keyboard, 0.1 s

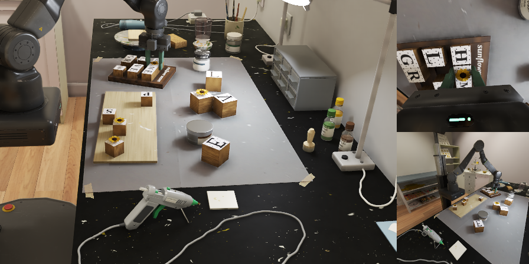R -131 722 1763, 0 100 -1, 97 0 -23, 38. Base. Camera 764, 2 49 87, 100 -5 0

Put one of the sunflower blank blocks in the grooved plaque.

> z14
